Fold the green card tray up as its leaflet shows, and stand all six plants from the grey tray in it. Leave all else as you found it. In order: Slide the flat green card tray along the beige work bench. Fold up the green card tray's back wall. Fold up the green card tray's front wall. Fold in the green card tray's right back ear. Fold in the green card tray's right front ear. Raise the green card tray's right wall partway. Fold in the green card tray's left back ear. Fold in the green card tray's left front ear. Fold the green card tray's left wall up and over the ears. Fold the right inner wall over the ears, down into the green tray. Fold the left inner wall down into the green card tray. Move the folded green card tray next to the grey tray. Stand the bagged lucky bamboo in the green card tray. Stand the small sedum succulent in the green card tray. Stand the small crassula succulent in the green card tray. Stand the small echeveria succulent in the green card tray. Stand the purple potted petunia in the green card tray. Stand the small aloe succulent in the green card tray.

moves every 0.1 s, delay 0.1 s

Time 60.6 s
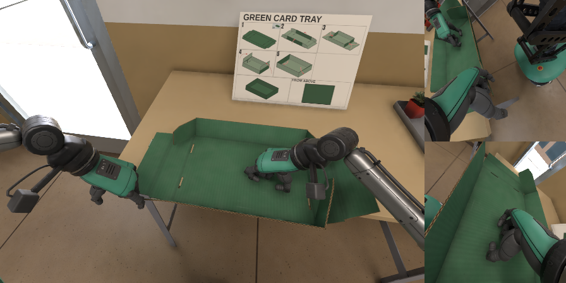C547 R534621320505600498411505545025t517518607i517574606m506543574r490540566l478539560e595587242 L443610304474597501403474502053t515500624i516407625m506456574r490460566l479461560e373528256 E510540

L511486535i499499501
L519484535
L527484531
L535488522
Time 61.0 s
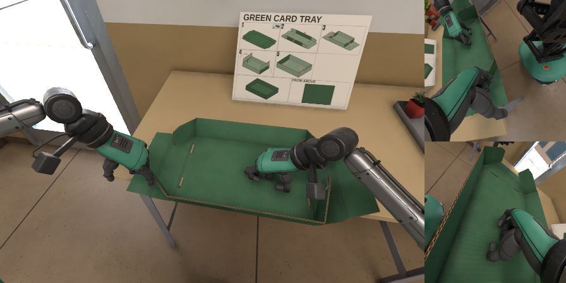C547 R534621320505600498411505545025t517518607i517574606m506543574r490540566l478539560e595587242 L449604317475597501403475502054t515500624i515407626m506456574r490460566l479461560e376544263 E510540

L540492513
L541496503
L539500495i500499499
L534504487
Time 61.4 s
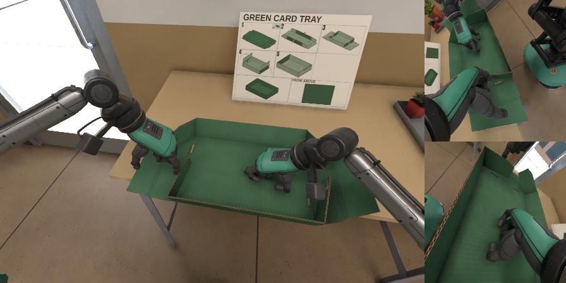C547 R534621320505600498411505545025t517518607i517574606m506543574r490540566l478539560e595587242 L465601320474597500403474502053t515500624i515407626m506456574r490460566l479461560e387560276 E510540

L528506482
L517492488
L504474498t500498500i500502500
L492470505500501497500t500496500i500504500
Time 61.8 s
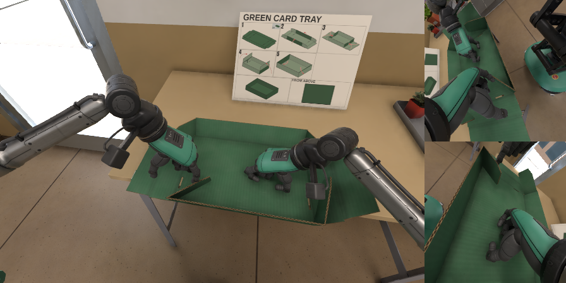C547 R534621320505600498411505545025t517518607i517574606m506543574r490540566l478539560e595587242 L475599314474597501403474502054t515500624i515407625m506456574r490460566l479461560e393565280 E510540

L484479506499502492500t500490501i500510501m500500498r500500498l500500498
L474495506498503485500t500481500i501519500m500500497r500500497l500500497
L465509507497504478500t500501500i500500499m500500501r500500501l500500501
L460517507497504475500t500503495i500499489m500500502r500500502l500500502
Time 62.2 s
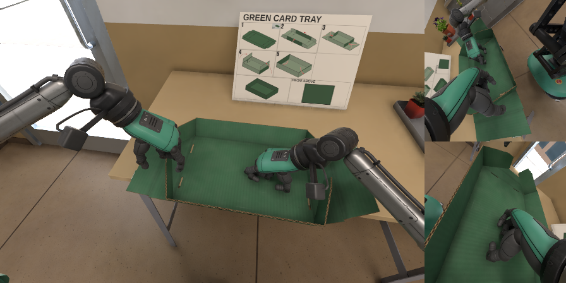C547 R534621320505600498411505545025t517518607i517574606m506543574r490540566l478539560e595587242 L467592316490599500401490506033t515487625i515421626m506456572r490460564l479461558e386559275 E510540

L459520508497504474500t500501488i500501482m500500502r500500502l500500502
L461523509497504475500t500493483i501507484
L464527511498504475500t500491486i500502493e495488490
L467533511497504474500t500497492i500502498e503522497
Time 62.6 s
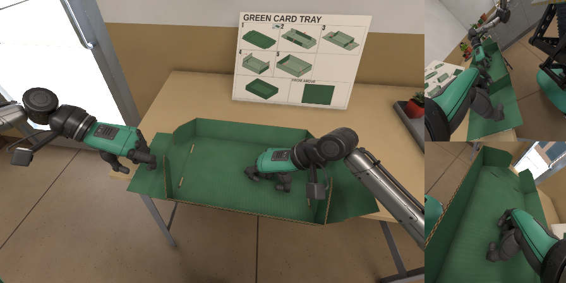C547 R534621320505600498411505545025t517518607i517574606m506543574r490540566l478539560e595587242 L453599318522598497403522511033t516487614i516422610m506456575r490460566l479461560e374542259 E510540

L471536510497504475500t500497497i500502499e511550499
L482527506498503483500t500499500i501505498m500500499r500500499l500500499e511544500
L494513502498502493500t500499500i500501500m500500499e506519501
Lm501500500e502505502
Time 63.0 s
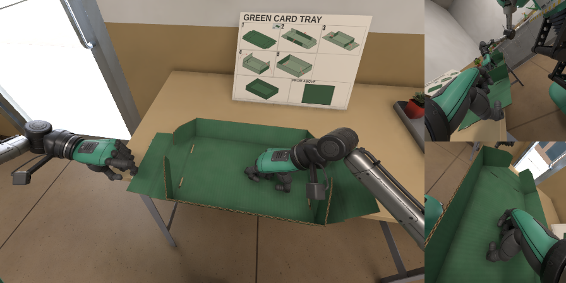C547 R534621320505600498411505545025t517518607i517574605m506543574r490540566l478539560e595587242 L442611321553585492416553513026t516482607i516426607m506456574r490460566l478461559e377555258 E510540

Lm500500501l501500500
Lr500500501
L501502502
L502511503
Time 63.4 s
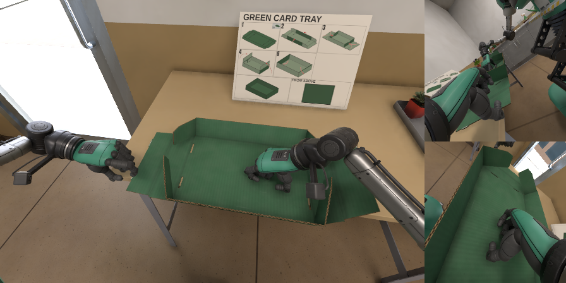C547 R534621320505600498411505545025t517518607i517574605m506543574r490540566l478539560e595587242 L442612321553585491416553514026t516482607i516425608m506456575r490460566l479461559e377556258 E510540

L503523503500500500500
L505529503
Ri498514507 L506527502
L511518500
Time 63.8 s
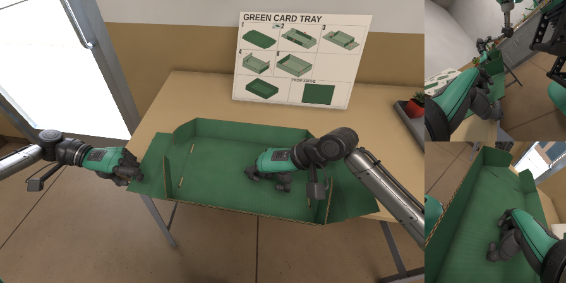C547 R534621320505600498411505545025t517518607i517574605m506543574r490540566l478539560e595587242 L444621321553584491417553514026t516482607i516425608m506456575r490460566l479461559e380562259 E510540

L515508499
L517501499
L515498498
L510489499500500501500
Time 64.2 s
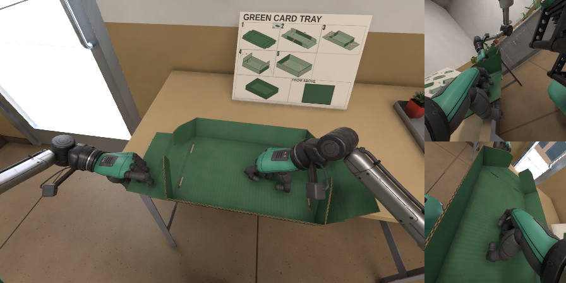C547 R534621320505600498411505545025t516518607i517574605m506543574r490540566l478539560e595587242 L450624320553585491416553514026t516482607i516425608m506456575r490460566l479461559e382566259 E510540

L504479501500500503500e491481500
L504471502500500505500
L508466504501500506500t500499500
L517463510501500507500
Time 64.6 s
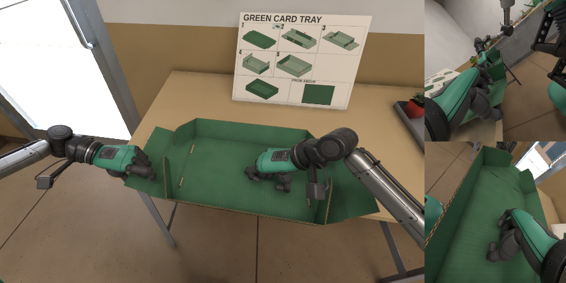C547 R534621320505600498411505545025t516518607i517574605m506543574r490540566l478539560e595587242 L452616320549587492414550514027t516482607i516425608m506456575r490460566l479461559e379560259 E510540

L525463516501500507500
L533466517501500507500t500498499
L539471515501500508500
L544478512501500508500
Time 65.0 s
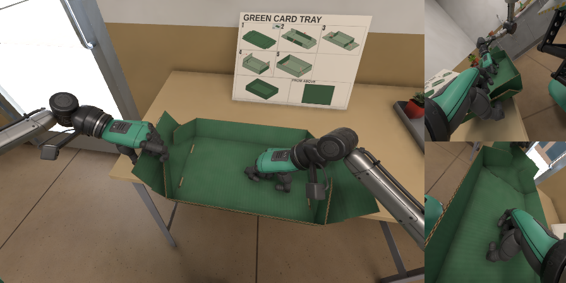C547 R534621320505600498411505545025t516518607i517574605m506543574r490540566l478539560e595587242 L464599325539592493409539515027t517482607i516425608m506456575r490460566l479461559e381559265 E510540

L547485510502500507500t499498499
L547494506502500507500
L544502503501499506500e523510524
L538509501501499504500t499499499
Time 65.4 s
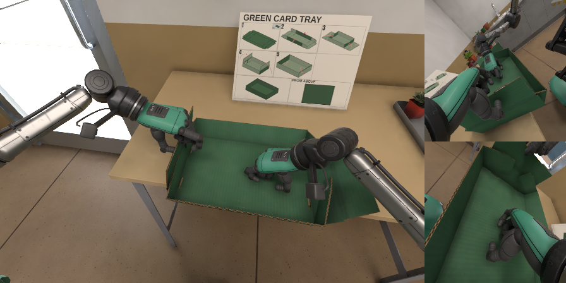C547 R534621320505600498411505545025t516518607i517574605m506543574r490540566l478539560e595587242 L480594328530595495406530516026t517481606i516425608m506456575r490460566l479461559e390565277 E510540

L531514500501500503500
L525516498
L522515498500500501500t498499500
L518515499
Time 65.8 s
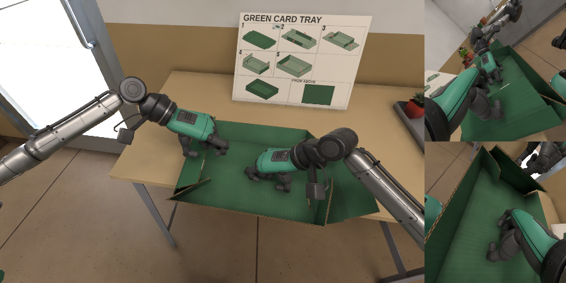C547 R534621320505600498411505545025t516518607i517574605m506543574r490540566l478539560e595587242 L495599327524597496404525516026t516481606i516425608m506456575r490460566l479461559e398569283 E510540

L513515499
L500504501
L485489504
L476480506
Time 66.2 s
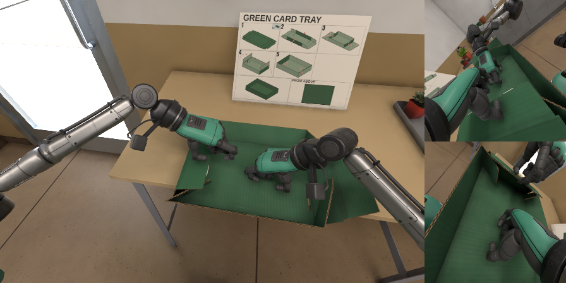C547 R534621320505600498411505545025t516518607i517574605m506543574r490540566l478539560e595587242 L498601327524597496404524516024t515480606i516425608m506456575r490460566l479461559e401571284 E510540

L473478507t501502501
L471478507
L468478508t502502501
L467479508
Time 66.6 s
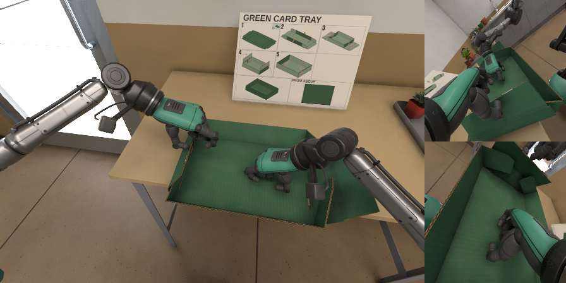C547 R534621320505600498411505545025t516518607i517574605m506543574r490540566l478539560e595587242 L488592328524597497404525516026t516481606i516425608m506456575r490460566l479461559e395566282 E510540

L467480509
L472490508498494495500e480486483
L478503508497487487500
L481512507497483483500t499499500
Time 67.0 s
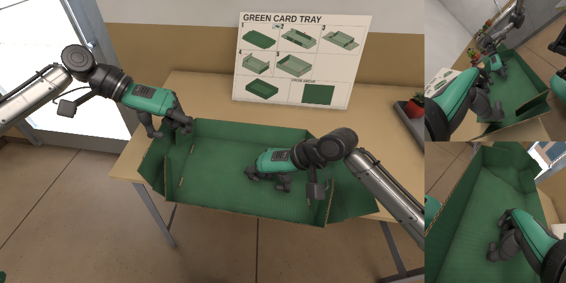C547 R534621320505600498411505545025t516518607i517574605m506543574r490540566l478539560e595587242 L474584331530595497405530510027t517482607i516425608m506456575r490460566l479461559e388560277 E510540

L482513507497482482500
L483513507497482482500
L483513507497481483500
L484513507497481483500
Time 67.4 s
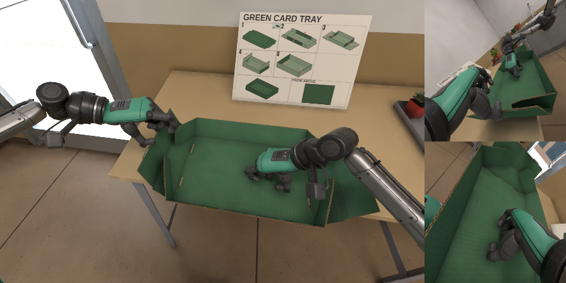C547 R534621320505600498411505545025t516518607i517574605m506543574r490540566l478539560e595587242 L468588334550586503414550488026t516481607i516425608m506456575r490460566l479461559e379555263 E510540

L484513507497482483500e498517469
L484515507497482483500e508540463
L484516506497482483500e517552459
L490513504498488488500t501501501e516539471
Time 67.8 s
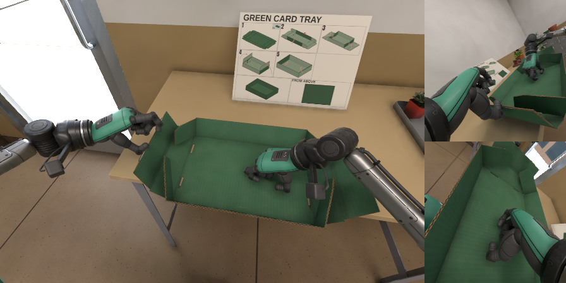C547 R534621320505600498411505545025t516518607i517574605m506543574r490540566l478539560e595587242 L460592337568571519439569462025t515480606i516425608m506456575r490460566l479461559e377561250 E510540

L497508503499495494500t502502501
hold
Lt502503501
Lt501501500
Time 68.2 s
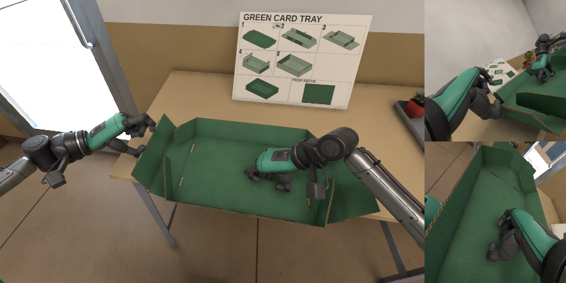C547 R534621320505600498411505545025t516518607i517574605m506543574r490540566l478539560e595587242 L458594337572565524447573457025t515480606i516425608m506456575r490460566l479461559e381570242 E510540

Lt505498502i500494503m500500503
Lt531482503i500477509m499497522r500501511l500501503
Lt549462495i504451502m497459549r497484541l498497523
Lt548446481i506442487m498406535r492436552l490468544
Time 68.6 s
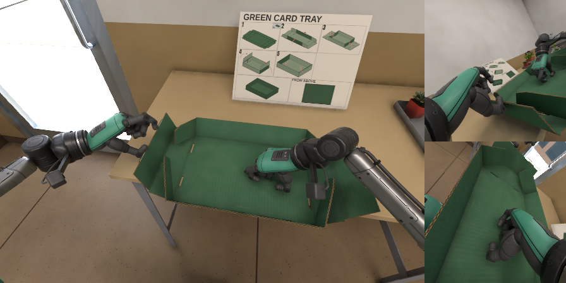C547 R534621320505600498411505545025t516518607i517574605m506543574r490540566l478539560e595587242 L458594337572565524447573457021t531469609i516410615m505456589r490462573l479462561e381570242 E510540

Ri497514507 Lt523441469i508461485m499399506r493402524l482425529
Lt496451471i508480486m501433482r495411490l483421503
Li505493493
Lt488489494m500491491
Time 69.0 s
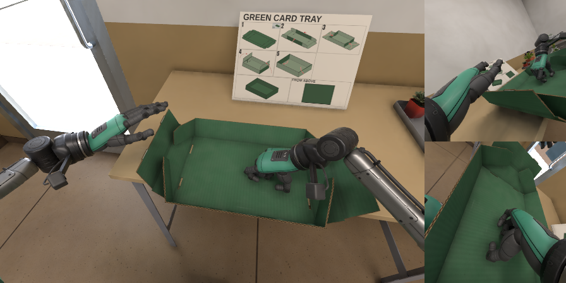C547 R533621320505600498411505545025t516518607i517574605m506543574r490540566l478539560e595587242 L458594337572565523448573457031t565402577i525359600m504354609r482363606l461387595e381570242 E510540

L501502502t493497500i501498498m500494494r500496496l499495494
L502511501499500497500t497499500r500498498e510515496
L504523500499500493500e523533491
L505530499498499491500e531539489
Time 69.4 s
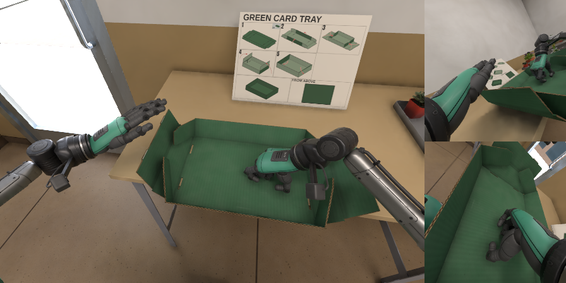C547 R534621320505600498411505544025t516518607i517574605m506543574r490540566l478539560e595587242 L459597337574563523450575457030t555396575i527356597m504347602r482355598l460378585e383573241 E510540

L505531499498499491500e529532492
L505524499498500494500e519519496
L505516500
L504511502
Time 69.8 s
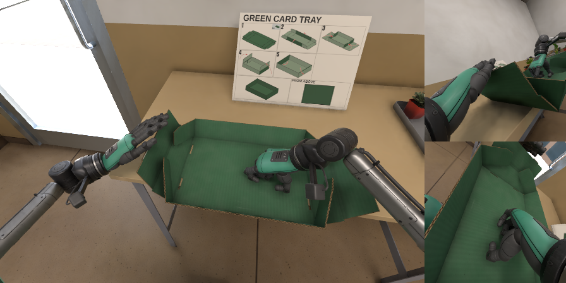C547 R534621320505600498411505544025t516518607i517574605m506543574r490540566l478539560e595587242 L461608335580555522459579454030t555396574i527356597m504347602r482355597l460378585e394586238 E510540

L505510502500500501500t499500501
Ri497513507 L512504500501500504500
L520497498501499508500
L520495498502499512500
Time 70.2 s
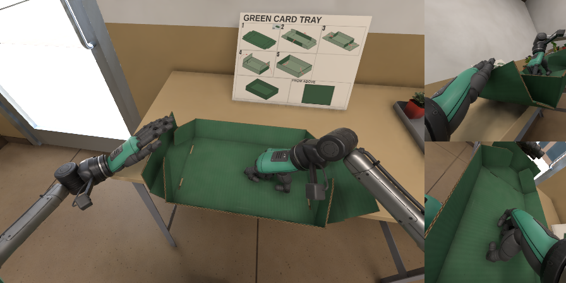C547 R534621320505600498411505545025t516518607i517574605m506543574r490540566l478539560e595587242 L464609335579557522456578455029t555395573i527356597m504347602r482355597l460378585e395587238 E510540

L517497499502499515500t500501502e480480507
L515500499501500517500e475473514
L516501498500500518500e474467520
L516503498500500518500e476462526
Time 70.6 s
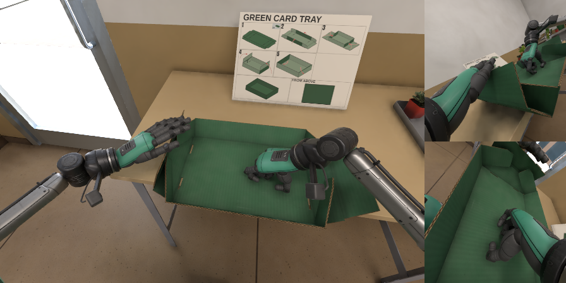C547 R534621320505600498411505545025t516518607i517574605m506543574r490540566l478539560e595587242 L471607333565572524440568457029t556396574i527356597m504347602r482355597l460378585e387579241 E510540

L516505498500500517500t499501502e478456532
L512507498500500516500
L508508499500500515500
L506508500500499514500
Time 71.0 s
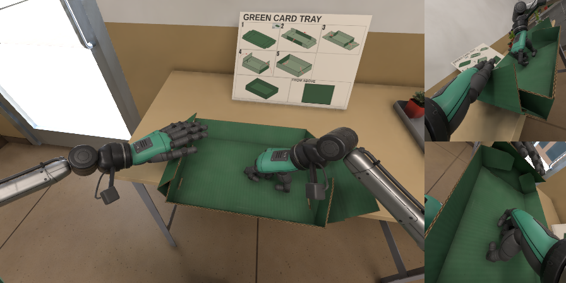C547 R533621320505600498411505545025t516518607i517574605m506543574r490540566l478539560e595587242 L476609332546585524426552458030t555396574i527356597m504347602r482355597l460378585e378562254 E510540

L506509499500499514500e501492513
L506511499501499514500
L504514501501499514500
L503514501500499513500
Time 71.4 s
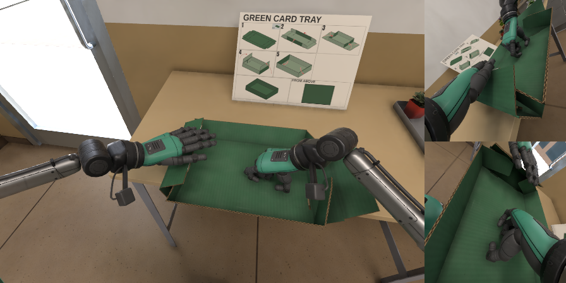C547 R533621320505600498411505545025t516518607i517574605m506543574r490540566l478539560e595587242 L478612330529593525417537457030t554396575i527356597m504347602r482355597l460378585e379557261 E510540

L501514502500499512500
L499515502500499511500
L498516502500499510500
R502515500 L497516502500499509500
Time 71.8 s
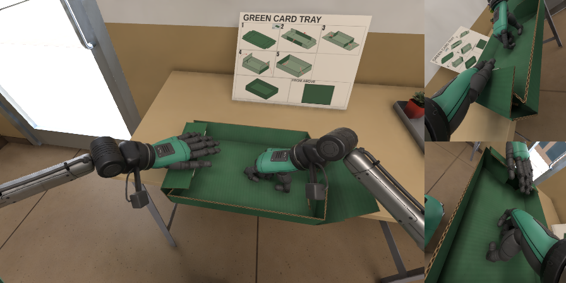C547 R533621320505600498411505545025t516518607i517574605m506543574r490540566l478539560e595587243 L478616330514596525413524456030t555396574i527356597m504347602r482355597l460378585e382564262 E510540

R504499500 L496513502500499509500
R507478500 L495510502500500508500l500499500
R508460502 L495510502500500507500l500499500
R510451502499499499500i501496498 Ll500501501
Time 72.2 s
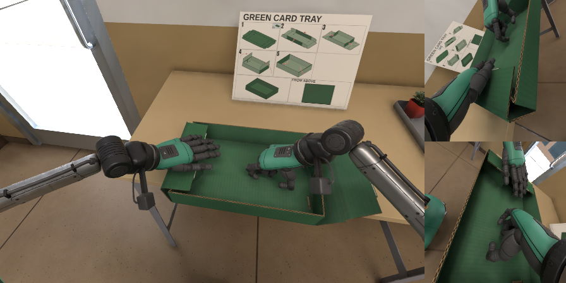C547 R535614319507600497411508545031t516518607i514586612m506543574r490540566l478539560e596586243 L478618330505597525412516456029t556395573i527356597m504347602r482355597l460376584e384567263 E510540

R520457500500497501500i502490496 L496510501
R532466499501495504500i502490496 Lt498501504
R547477497502494508500
R559486496502492510500 Lt498502504l501501502
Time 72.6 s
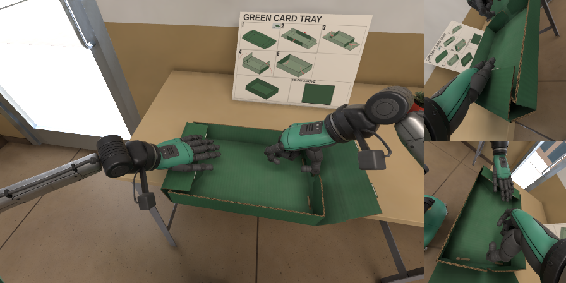C547 R545597318503600499408504540027t516518607i516577608m506543574r490540566l478539560e601580245 L478618330504597525412515456029t556396573i527356597m504347602r482355597l460377584e384567263 E510540

R566490495502491511500
R567491495503491512500 Lt499502504
R567492495503491512500 Lt499502504
R566492495503491511500 Lt500502504l500500501
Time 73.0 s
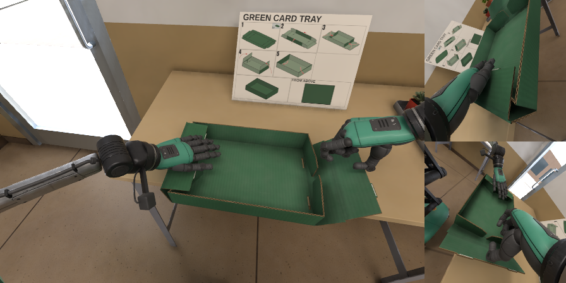C547 R572592315487599503405486528026t516518607i516576608m506543574r490540566l478539560e610575234 L478618330504597526412515456029t555396574i527356597m504347602r482355597l460377585e384567263 E510540

R564495495502493508500
R562500494501495506500 Ll500502502
R560505493 Lt499502504l501504504
R556508492e510482501 Lt500502504l500501500
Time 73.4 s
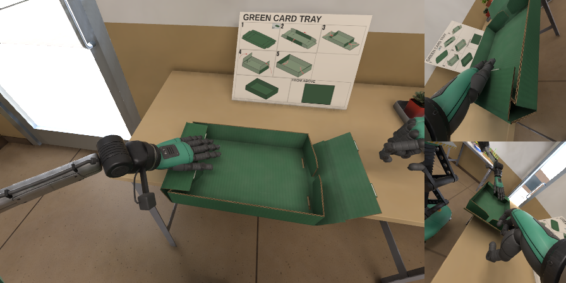C547 R599590312474597505405474519026t516518607i516576608m506543574r490540566l478539560e614571232 L478618330504597526412515456029t555396574i527356597m504347602r482355597l460378586e384567263 E510540

R538507494e509484500 Ll500500499
R516503498 Ll500499498
Lt501503503l500499497
Lt501503503l500499497
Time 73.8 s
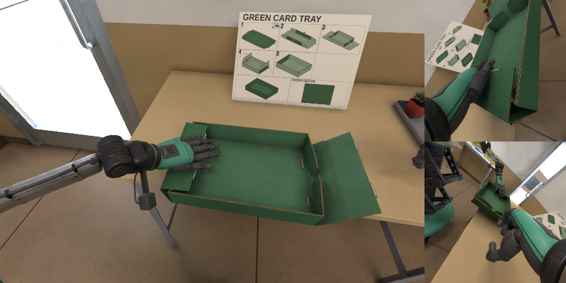C547 R612592309474597505405474518026t516518607i516576608m506543574r490540566l478539560e616565232 L478618330504596526412515456029t553395575i527356597m504347602r482355597l460378587e384567263 E510540

Lt503503502l500499497
R499501501500500500500 Lt506503502l499500497
Ri500501500 Lt507503502l499500497
R499500501t500493507i499510504m499503509r500500503 Lt507504502l499502499
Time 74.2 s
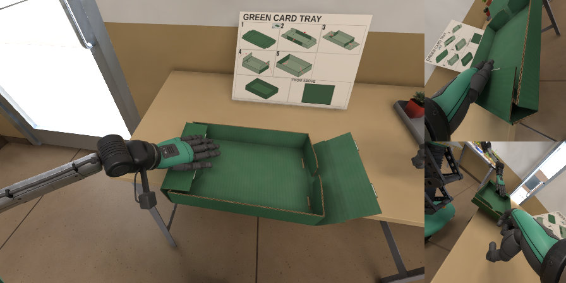C547 R612592309475597505405474518026t516518607i516576608m506543574r490540566l478539560e616565232 L477618330503597526412515455029t552395575i527356597m504347602r482355597l461377585e384567263 E510540

Rt501478513i500530506m498520531r499504520l501498509 Lt505504502l499500497
Rt500462510i503543503m497558540r496535546l498514536 Lt505504503l499500500
Rt498454494i505541495m499580524r496577540l493554543 Lt506504503
Rt497466487i505525492m500563505r497581519l491581518 Lt505504503l500500503
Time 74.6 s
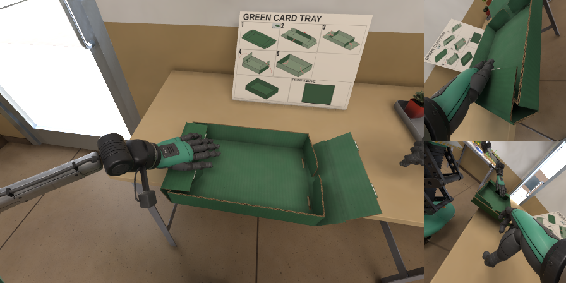C547 R612592309475597505405474518090t517490620i517612614m504577614r488554602l478542584e616565232 L477618330503597525412514455029t553395574i527356597m504347602r483355597l460377582e384567263 E510540

Rt498482488i503511494m501532493r501558494l492572488 Lt505504503l501500502
Rt500493494i501504498m500513495l497538478 Lt507505503r499501501
Rt500498498m500507497r501509494 Ll501501502
R499504501500500501500t500504504i500496504m500498504r500496504l501500501
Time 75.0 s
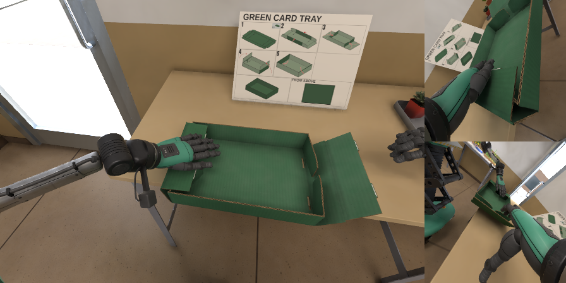C547 R612592309475597505405474518096t515464607i521630607m504628610r487628607l469623586e616565232 L477618331503597525412514455029t552395574i527356597m504347602r483355597l460377584e384567263 E510540

R496515501500500503500t500504504m500495504r500496504 Lt508505503
R494524501501500505500t500508506i500491507m500490507r500492507l502494507 Lr498501501
R494528501501500506500t500511507i500488509m500488508r500490508l502490509 Lt507505503l500501502
R491525502501500505500t500507505i500499500m500499500r500496503l501495505 Lt506504503
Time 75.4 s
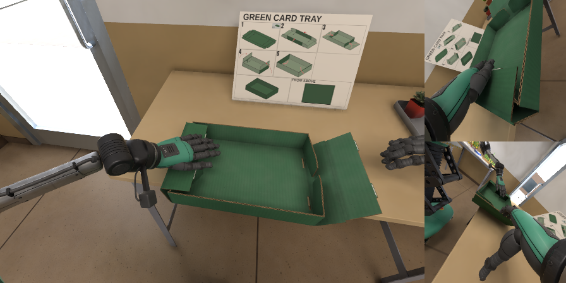C547 R610599310469595506407469518096t515470612i521623613m504622615r487623611l471620590e615568232 L477618331503597525412514455029t552396574i527356597m504347602r483355597l460377584e384567263 E510540

R483522503t500496497i500500501m500500501l500499501
R478515504t500498499i500497502m500497502r500498501l500498502 Lt506504503l500503504
R476505505t500501500i500496503m500496503 Lt505503503l501504504
R477496505500500501500t500508504i500493504m500495503r500495503l501495504 Lt504503503
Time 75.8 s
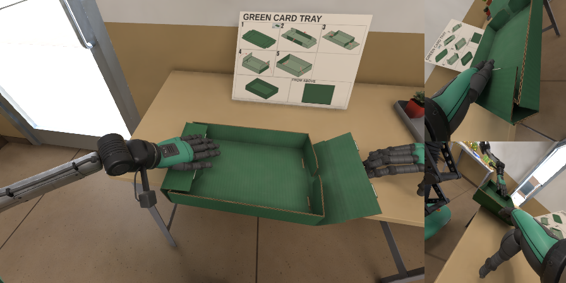C547 R603607311466594506408466518096t515472614i521619616m504618618r487618615l471615595e612573231 L477618331503597525412515455029t552396575i527356597m504347602r483355598l460377585e384567263 E510540

R479490504501500504500t500508505i500495503m500496503r500496503l500496503 Lt502502503l501503503
R480487504501500506500t500507504m500496503r500495503l500496503 Lt500502502r498500500l501501500
R480487504501501507500t500507504i500496503m500496503r500495503l500496503
R480488505501500508500i500496503m500495503r500494503l500495503 Lt501502502r499500500
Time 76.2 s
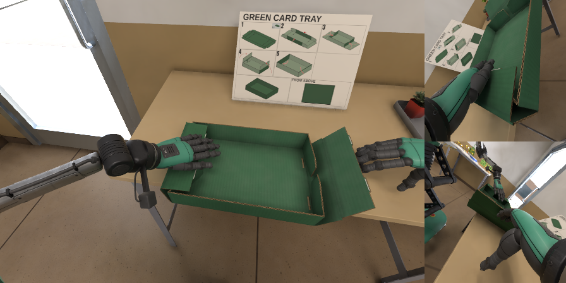C547 R594603313461592507410460518096t515481619i521613620m504612622r487613619l472609599e611575231 L477618330503597525412515455029t551395575i527356597m504347602r481355598l459377585e384567263 E510540

R480490504501500507500t500506504i500496503m500495503l500496503 Ll501501502
R480490505502500506500t500503502i500494503m500495502r500495502l500496503 Lt503502502l501502503
R480493504501500506500t500503502i500493503m500496501r500496501 Lr500500501l501501502
R476494505501500507500t500505502i500493502m500495500r500496500l500497502 Lt502502502
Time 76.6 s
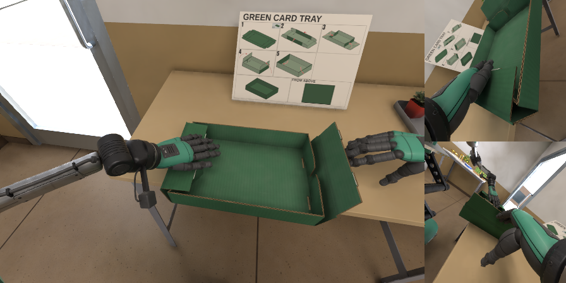C547 R585599315452587509414451517096t515487623i521607624m504605625r487606621l472604602e609578231 L477618330503597525412515455028t549395574i527356597m504347602r481355597l460377585e384567263 E510540

R468497506502500509500r500496500l500498501e491510500
R464499507502500510500t500506501i500494500m500496499r500495500l500498501 Lt501501502r500503503
R469500506t500506501m500496500r500495500l500497501 Lr500504504l502501502
R476501505500500502500t500509502i500497501m500498500r500494500l500495503 Lr500503503
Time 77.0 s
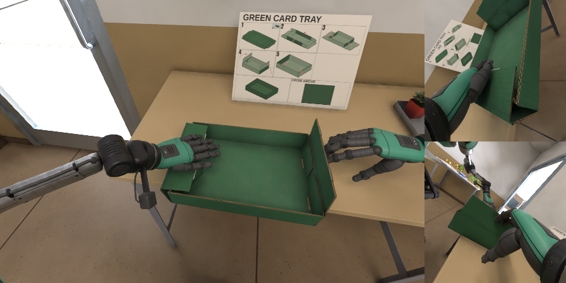C547 R572598317442580511421441515091t515493624i521597626m504600625r488601622l472601604e605582231 L477618330503597525412515455028t549394574i527356597m504347602r482355598l460377585e384567263 E510540

R479504505t500520502i500492501m500495500 Lr499500500l502502502
R479506505t501522501i500491501m500495500r500494500l501495503 Lt502502502r500499499l502501501
R480509505t501528498i500487500m500493500r500496500
R482511504500500498500t501516498i500491500m500494500r500495500l501495502 Ll502502502
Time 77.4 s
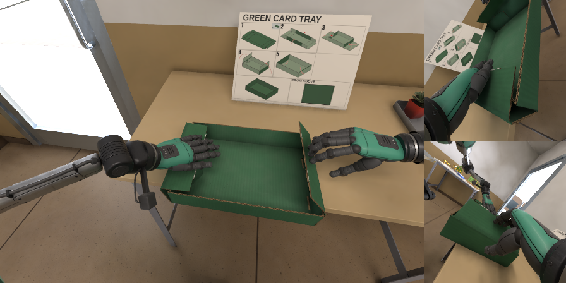C547 R564599319441580511422440515062t515514626i521588627m504593625r488594621l472596607e602585232 L477618331503597526412515455028t549394574i527356597m504347602r482355598l460377585e384567263 E510540

R485512503499500493500t501515496i500487498m500490499r500496500 Lt502502503
R488512503498500489500i500490498
R490513503497500488500t500498499i500496499m500496500r500498500l500499500 Ll502502503
R490516502497500487500t499488501i500501500m500499501r500495500l499498500 Lt501502503
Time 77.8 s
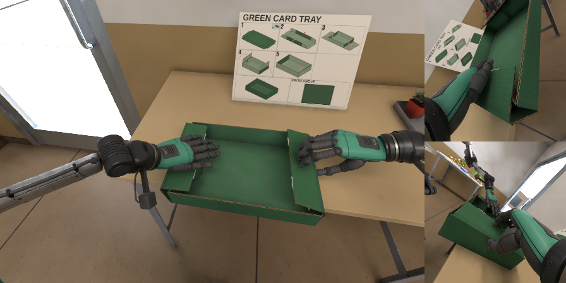C547 R559602320449585510416448516038t516528623i521579625m504583624r488590621l473591608e601585233 L477618331503597526412515455028t550394574i527356597m504347602r482355598l460377585e384567263 E510540

R490521502497500485500t499483502i500504500r500494500l499497500
R492520502497500484500t499489501i500501500m500497500r500492500l499494500 Lt502502502
R496514502497500483500t500494500r500495500l499498499 Lt502503502
R499509501497500483500t500501500i500499500m499500500l500501499 Lt503503502
